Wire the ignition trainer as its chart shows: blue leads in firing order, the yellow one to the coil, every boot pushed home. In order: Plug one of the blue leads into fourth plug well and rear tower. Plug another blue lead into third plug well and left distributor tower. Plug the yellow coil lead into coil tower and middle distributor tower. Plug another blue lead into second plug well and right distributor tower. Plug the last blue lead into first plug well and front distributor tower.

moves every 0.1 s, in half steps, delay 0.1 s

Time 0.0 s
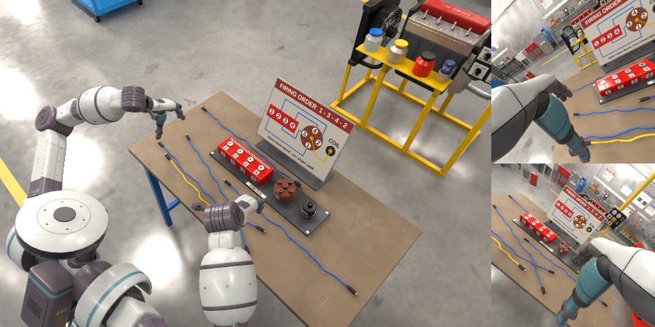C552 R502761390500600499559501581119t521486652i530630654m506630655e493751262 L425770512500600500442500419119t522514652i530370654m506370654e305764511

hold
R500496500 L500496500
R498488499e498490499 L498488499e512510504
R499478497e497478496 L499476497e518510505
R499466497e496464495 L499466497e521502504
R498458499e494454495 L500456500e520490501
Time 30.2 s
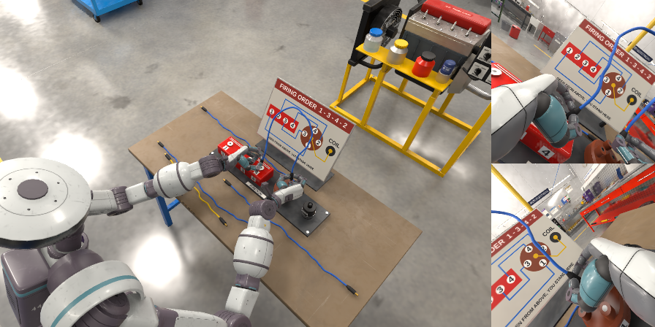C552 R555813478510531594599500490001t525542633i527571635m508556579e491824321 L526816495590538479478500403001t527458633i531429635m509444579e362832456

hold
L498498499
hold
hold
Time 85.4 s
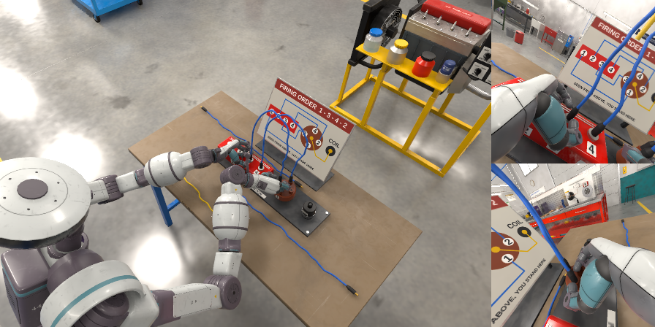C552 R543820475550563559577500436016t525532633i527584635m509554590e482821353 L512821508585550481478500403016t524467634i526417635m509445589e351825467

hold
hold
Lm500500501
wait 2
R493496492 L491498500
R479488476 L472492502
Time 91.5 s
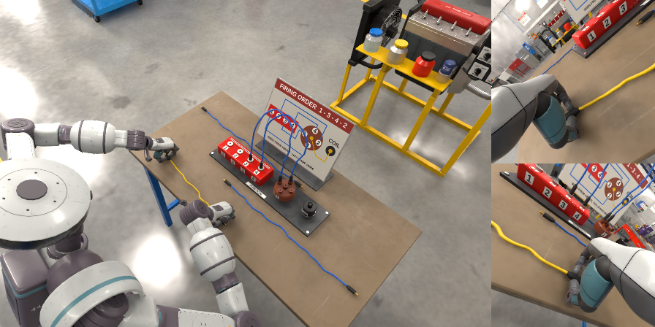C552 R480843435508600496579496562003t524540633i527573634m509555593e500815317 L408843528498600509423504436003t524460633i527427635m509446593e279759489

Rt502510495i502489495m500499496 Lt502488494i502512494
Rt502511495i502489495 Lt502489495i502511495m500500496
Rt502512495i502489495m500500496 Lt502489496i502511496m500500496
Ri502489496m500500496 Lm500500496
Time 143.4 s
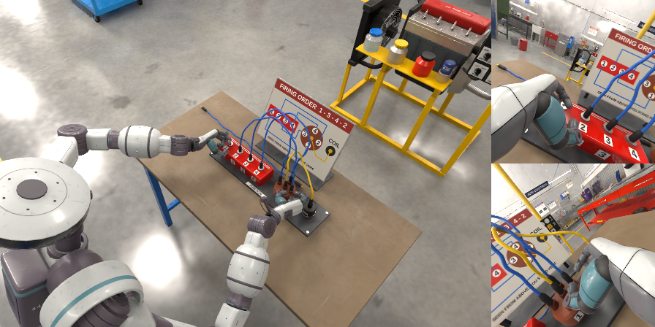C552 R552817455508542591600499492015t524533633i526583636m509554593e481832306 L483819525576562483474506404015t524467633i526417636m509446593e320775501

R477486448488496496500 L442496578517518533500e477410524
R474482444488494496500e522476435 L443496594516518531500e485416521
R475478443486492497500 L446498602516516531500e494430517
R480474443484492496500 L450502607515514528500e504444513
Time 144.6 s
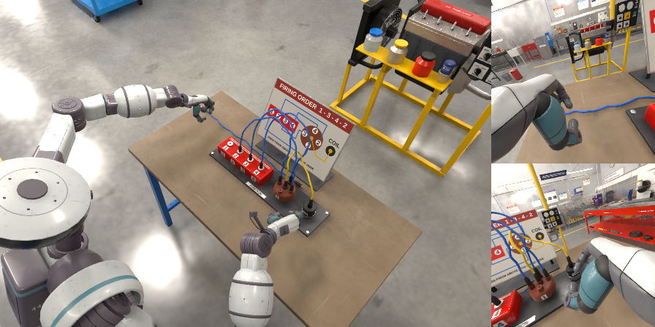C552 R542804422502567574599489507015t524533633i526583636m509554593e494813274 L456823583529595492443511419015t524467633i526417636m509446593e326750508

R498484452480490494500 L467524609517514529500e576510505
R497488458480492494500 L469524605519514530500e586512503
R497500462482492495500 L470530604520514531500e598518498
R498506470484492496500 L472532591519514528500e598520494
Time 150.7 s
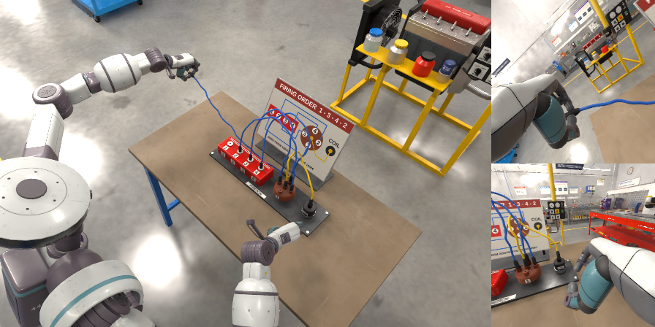C552 R541803408500580559597486519015t524533633i526583636m509554593e500796259 L438772604515595529432531434001t523458632i527429634m509444578e318733508

Re504498500 L486382479507500490500e466476492
L484384478506500492500e472476493
L486378479506500492500e477472493
L486386475505502494500e479474492
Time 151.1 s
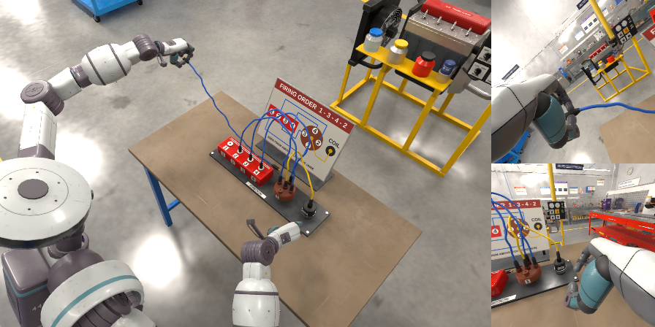C552 R541803408500580560597486519015t524533633i526583636m509554593e501796259 L436748600521592533434539436001t523458632i527429634m509444578e310728506

L489386474507502495500
L488378476505500494500
L486392475505500496500
L489384474505500494500
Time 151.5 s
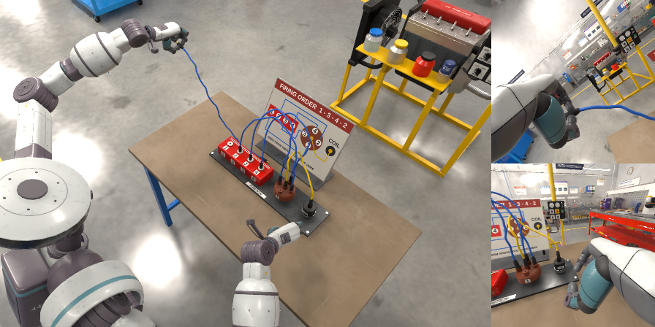C552 R540803408500581559597486519015t524533633i526583636m509554593e501796259 L433725595525589537436544438001t523458632i527429634m509444578e307723505

L488384471506500492500e493470496
L488384471506500492500
L487384469507500495500
L490386463507500495500
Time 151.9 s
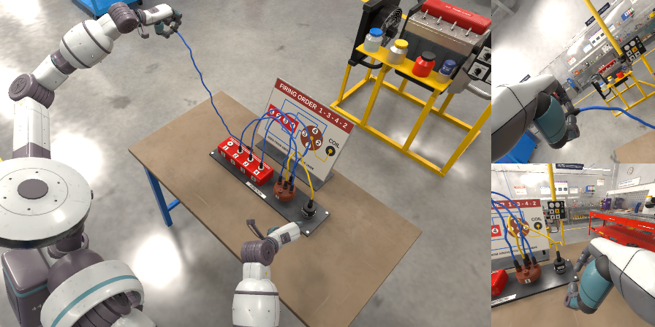C552 R541803408500580559597486519015t524533633i526583636m509554593e501796259 L430702590530586541438550440001t523458632i527429634m509444578e305718504

L488390458506500492500
L485396445506500492500e490476493
L483404435505500494500e488474492
L484414418e486470488
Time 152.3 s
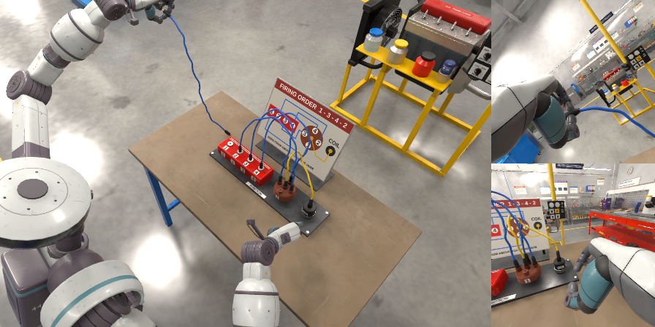C552 R541803408500580559597486519015t524533633i526583636m509554593e501796259 L428680581534583545440556443001t523458632i527429634m509444578e305714503

L485432407
L486446396500500500500
L489450389
L497472386
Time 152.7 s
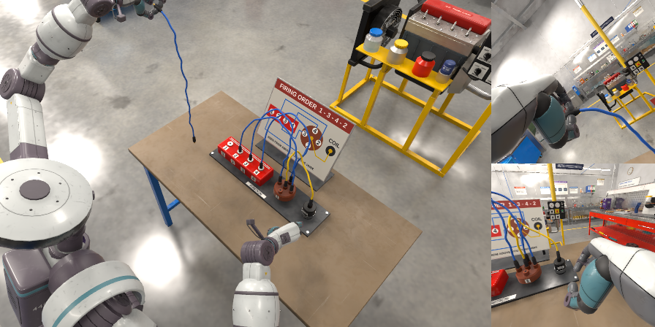C552 R541803408500580560597486519015t524533633i526583636m509554593e501796259 L425666562535581547441558443001t523458632i527429634m509444578e302709501

L508480383
L526484383e510474498
L542486387
L561490394
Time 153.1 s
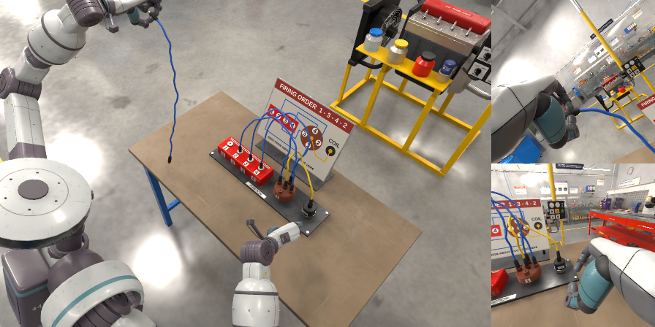C552 R540803408500580559597486519015t524533633i526583636m509554593e501796259 L427662539535581547441558444001t523458632i527429634m509444578e301707500

L570500401
L582500409e570458509
L586500416e573454506
L590502420e579454504
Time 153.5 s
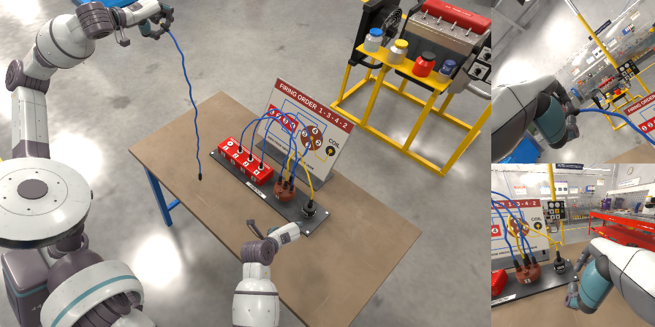C552 R541803408500581559597486519015t524533633i526583636m509554593e501796259 L441662519535581546441557443001t523458632i527429634m509444578e311700501

L592504421e582456501
L594504422e589456498
L594502422e592458495
L594502422e591460493
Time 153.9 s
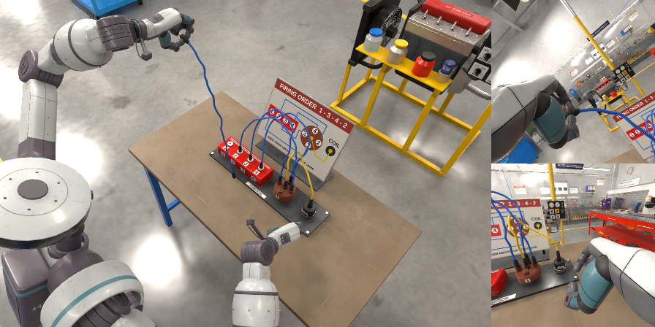C552 R540803408500581559597486519015t524533633i526583636m509554593e501796259 L459662503534582546441557443001t523458632i527429634m509444578e328691502

L593504424e594460487
L591504423e597460482
L591504423e599464478
L593512424t505485494e598470476
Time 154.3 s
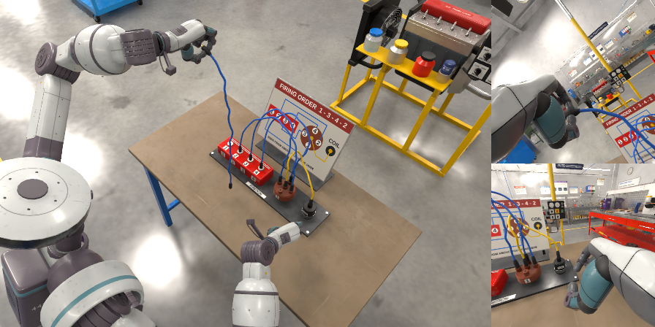C552 R541803408500581559597486519015t524533633i526583636m509554593e501796259 L477663488534582546441557443001t523458632i527429634m509444578e347682499

L588526428e592480477
L566554450496500503500e566500489
L534582477493500505500e534520504
L498604513492502507500e495544522
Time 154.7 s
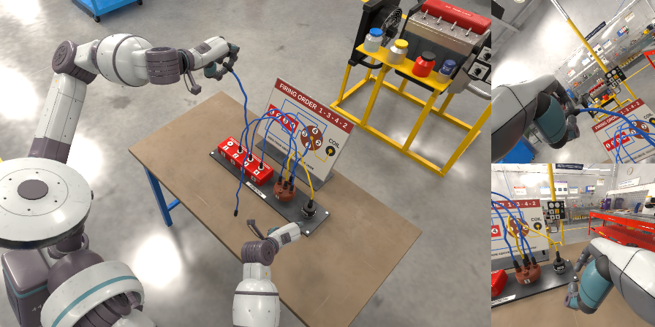C552 R541803407500580559597486519015t524533633i526583636m509554593e501796259 L493670475533583545440555442001t523458633i527429635m509444578e365678494

L470604536492502507500e463554533
L452600550492500507500e443558536
L445596555492500507500e435562534
L442586556493500505500e422556530
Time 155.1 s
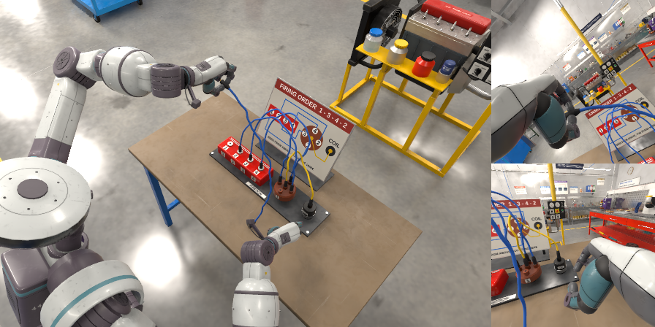C552 R540803408500580559597486519015t524533633i526583636m509554593e501796259 L487691482529586541437550440001t524458633i527429635m509444578e360687500

L440584561493500505500
L436576564495500504500
L433574569495500504500
L432572568495500504500e408550509
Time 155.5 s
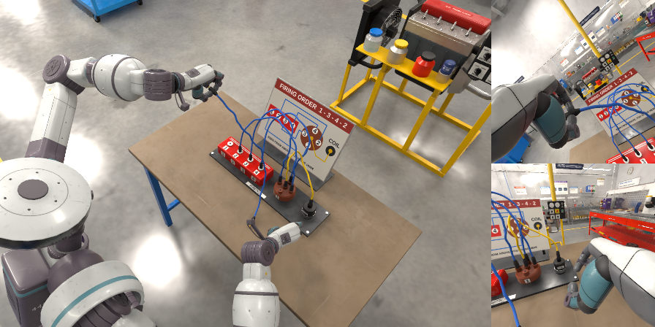C552 R541803408500580559597486519015t524533633i526583636m509554593e501796259 L474709496526589538436545438001t524458633i527429635m509444578e340702506

L432572568495500504500
L432570567495500504500
L434576568494500504500
L433572569e409548489
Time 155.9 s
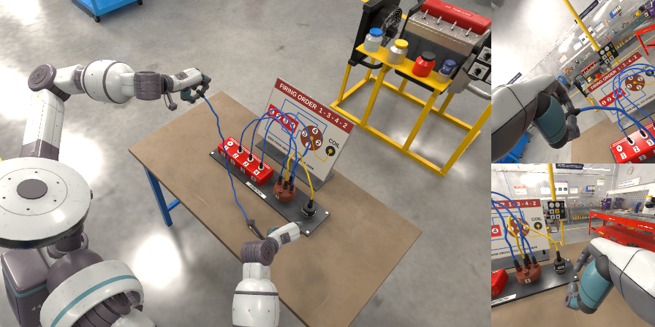C552 R540803408500580559597486519015t524533633i526583636m509554593e501796259 L462722508523590536434542437001t524458633i527429635m509444578e326710507

L433572569496500503500e409544485
L432572568495500504500e411540481
L432572567495500504500e417536478
L434572568496500503500
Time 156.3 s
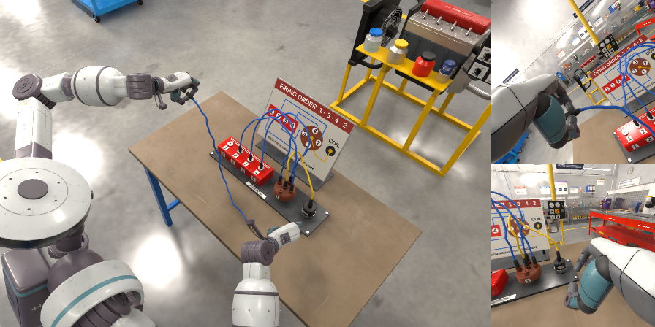C552 R540803408500580559597486519015t524533633i526583636m509554593e501796259 L448737522521592533434538436001t524458633i527429635m509444578e308719505

L439568563496500503500
L459548542
L482516518
hold
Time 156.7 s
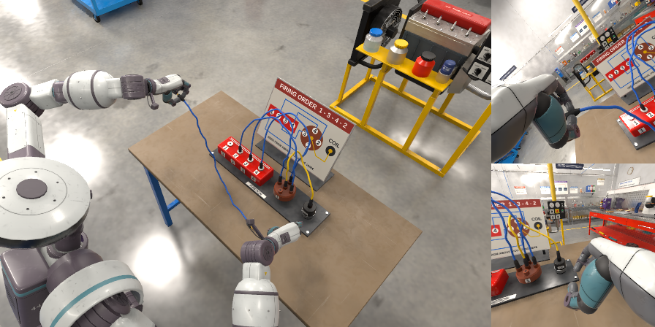C552 R540803408500580559597486519015t524533633i526583636m509554593e501796259 L438748532520593531433536435001t524458633i527429635m509444578e295726500

hold
hold
L500500500
hold
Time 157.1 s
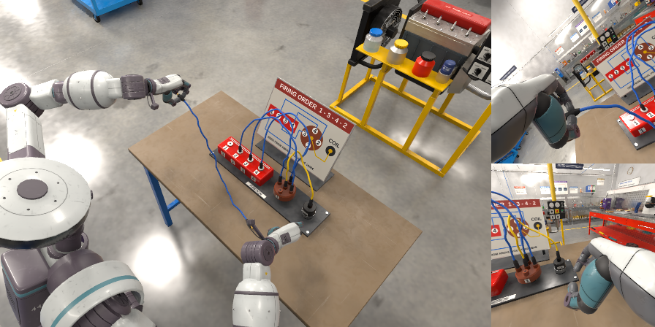C552 R541803408500580559597486519015t524533633i526583636m509554593e501796259 L438748532520593532433536435001t524458633i527429635m509444578e294726500

hold
hold
hold
L477530524499500502500
R496500503 L452564550496500503500
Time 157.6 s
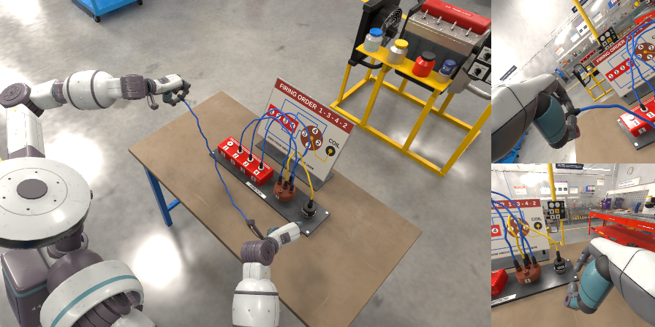C552 R541803408500580559597486519015t524533633i526583636m509554593e501796259 L438748532520593532433536435001t524458633i527429635m509444578e294726500

R486506515493494496500 L436588564495500504500
R473512531483488494500 L440590561496500503500
R465520543475482492500 L444592557496500503500
R461528550470480489500 L450596553496500503500
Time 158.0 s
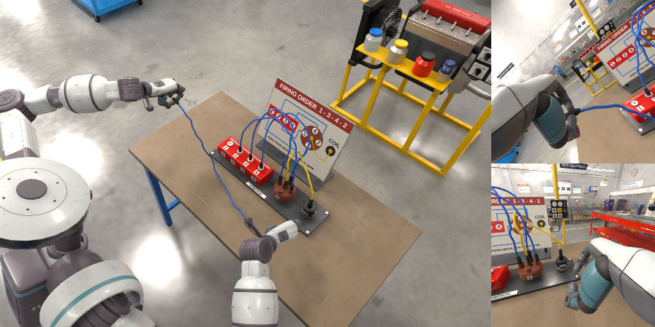C552 R538805410500583555596485523015t524533633i526583636m509554593e502796262 L428762542517594530432533435001t524458633i527429635m509444578e285730496

R458534552468478488500 L451596552496500503500
R456540552467478490500 L452598550496500503500
R456544552469476491500e524508577 L450600551496500503500
R455546553469476491500e521508578 L451600547496500503500
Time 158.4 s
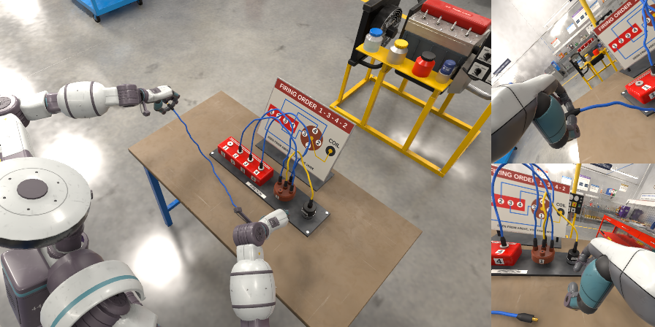C552 R530812419500593537590485540015t524533633i526583636m509554593e507799277 L418782553515595527431530434001t524458633i527429635m509444578e279734492

R458550551468476488500e516510580 L450598549496500503500
R459552549468478488500e509510579 L452596550496500503500
R462556544468478488500 L452596550496500503500
R467554539470478489500 L454592546498500504500
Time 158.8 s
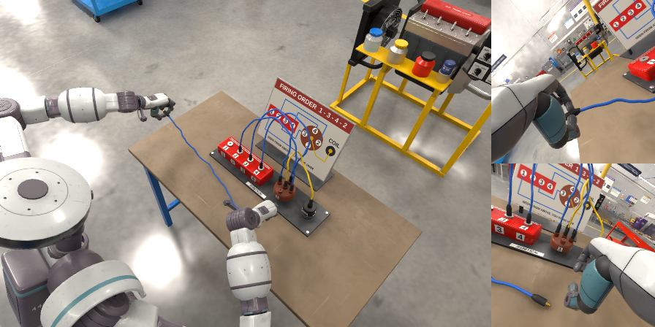C552 R522822428503599515581489557015t524533633i526583636m509554593e510801293 L408802563513596525431526433001t524458633i527429635m509444578e277736491

R473552531475482492500 L464572536
R479544523480486494500 L475550523499500502500
R487526512488492496500 L487524512
hold
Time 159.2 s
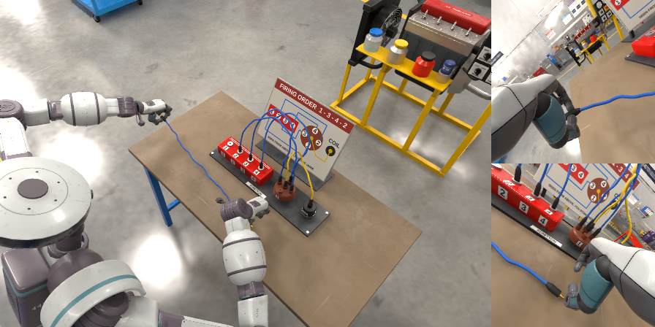C552 R516832434508600498573495568015t524533633i526583636m509554593e510803305 L401817571511597523430524433001t524458633i527429635m509444578e277738491

hold
hold
hold
hold
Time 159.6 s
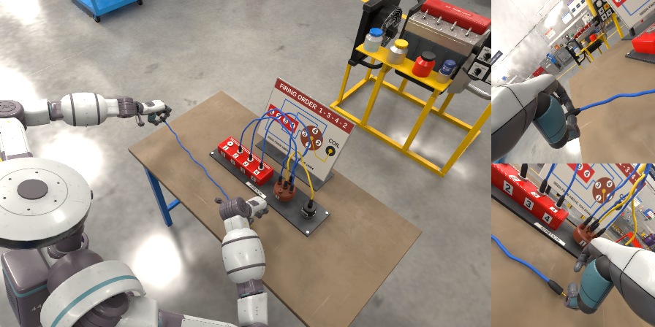C552 R515833435509600496572496569015t524533633i526583636m509554593e510803306 L400818571511597523430524433001t524458633i527429635m509444578e277738491

hold
hold
R500500500
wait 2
R491508500500506500500
R477518497502514501500
R465528498500522500500
R463530497500524500500e479528523
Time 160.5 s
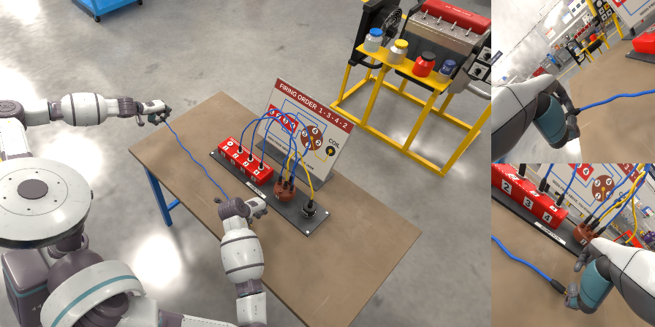C552 R514835434508600496575496566015t524533633i526583636m509554593e509805307 L400818571511597523430524433001t524458633i527429635m509444578e277738491

R472530497500518500500
R483528498500510500500
R494526499
R498526499
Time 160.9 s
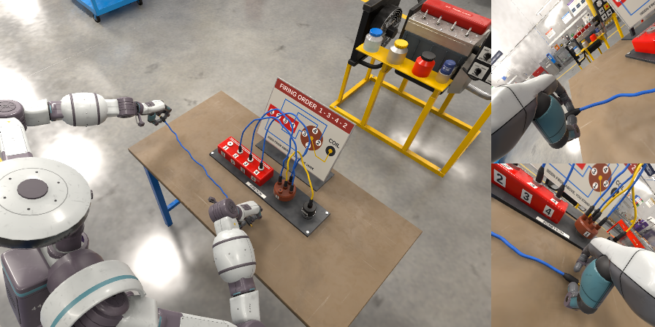C552 R508841434507600496583496556015t524533633i526583636m509554593e505810309 L400818571511597523430524433001t524458633i527429635m509444578e277738491

R500522500
hold
hold
Rt500500501
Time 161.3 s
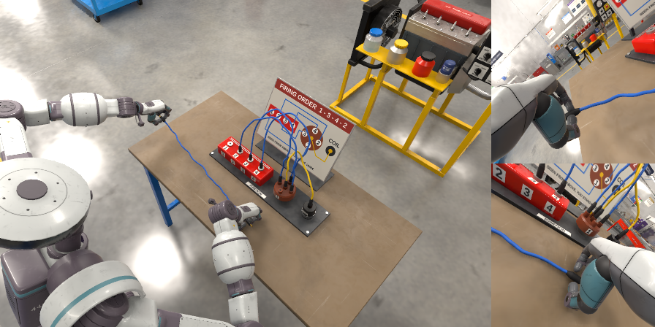C552 R508843434508600496583496556015t524533632i526583635m509554593e504811309 L400818571511597523430524433001t524458633i527429635m509444578e277738491

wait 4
Rt500501501i500499501
Rt500504501i500496501
hold
Ri500496501
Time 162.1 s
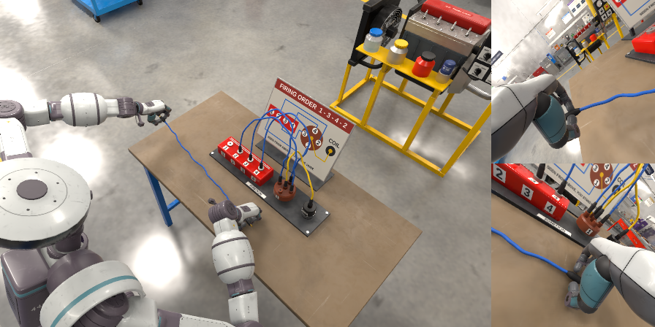C552 R508843434507600496583496556012t524535633i526581635m509554593e504811309 L400818571511597523430524433001t524458633i527429635m509444578e277738491

Ri501496501
Rt501502501i501496501
Ri500496500
Rt500502501i500496501
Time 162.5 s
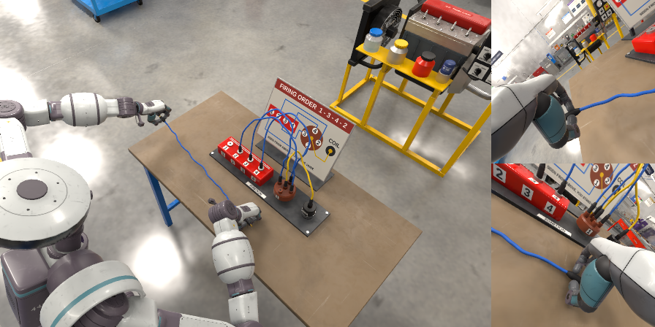C552 R508843434507600496583496556006t524538633i527576635m509554593e504811309 L400818571511597523430524433001t524458633i527429635m509444578e277738491

Rt500503500i500496501
Ri500496501
Rt501499500i500500501
Rt501504498i501496498m500500498
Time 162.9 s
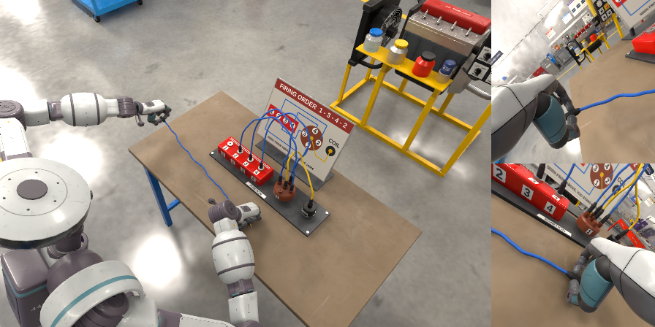C552 R508843434507600496583496556003t524540633i527573635m509554593e504811309 L400818571511597523430524433001t524458633i527429635m509444578e277738491

Rt502509496i502492496m500499496
Rt502513495i502489495
Rm500500496
Rt502512496i502489496m500500496
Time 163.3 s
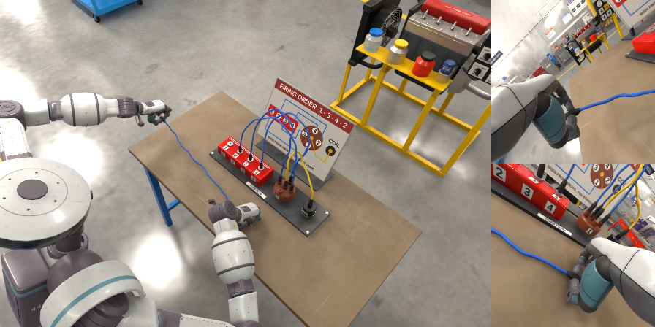C552 R508844434507600496583496556001t524541631i528571633m509554589e504811309 L400818571511597523430524433001t524458633i527429635m509444578e277738491

Ri502489496m500500496
Rm500500496
hold
Rm500500496
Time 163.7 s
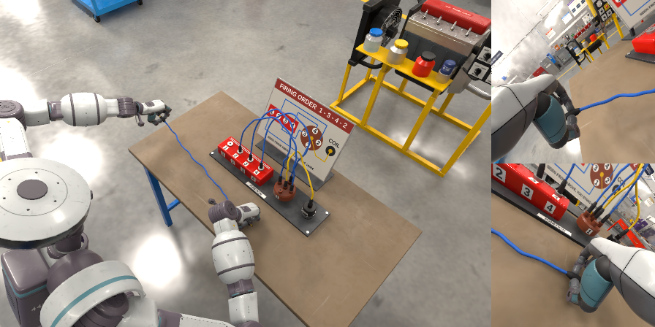C552 R508844434508600496583496556000t524542632i528571634m509554584e504811309 L400818571511597523430524433001t524458633i527429635m509444578e277738491

hold
R498494499t503514494i502487494m500500497 L502496501498500499500
R498470499502502501500t503515494i502486493m500501498 L503488499497498496500
R501438498511508501500t503516493i502485492m500501498e509488500 L504478497494496490500
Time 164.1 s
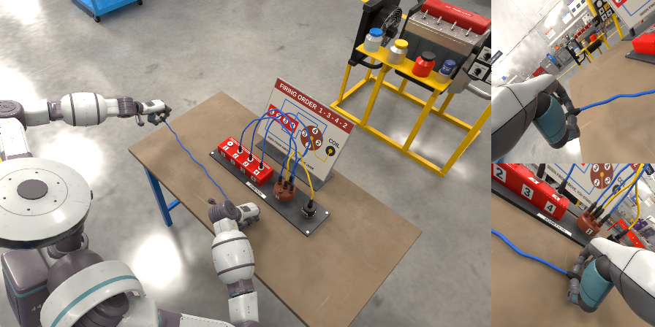C552 R507843434507600496583496556000t524542632i529571635m509554581e504811309 L400817571511597523430524432001t524458633i527429635m509444578e277738491

R503416495522516500500i501484492m500502498e507490490 L505474494488496483500
R503412490530522499500e502496483 L507472490482494478500
R504416488532524498500i496485491e497502483 L511474488481492475500
R507424490532524498500 L518476487481492475500
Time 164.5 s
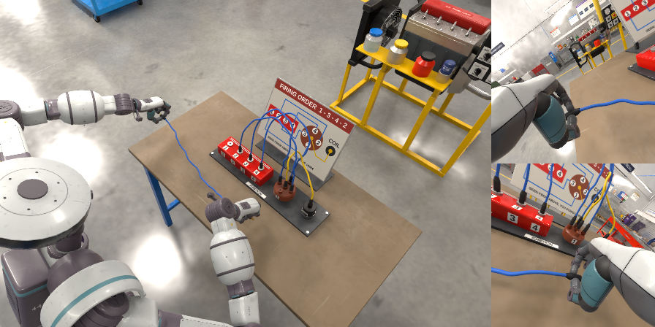C552 R508827433508599511589488545000t522543632i532570635m509556578e505810308 L402812569522596515436526428001t524458633i527429635m509444578e275737490

R509432491532522498500 L523480485481492475500
R513440491532522498500 L528482485481492475500
R518446491532524498500 L531484482481494475500
R520454492532524498500e488512487 L537488481481494475500
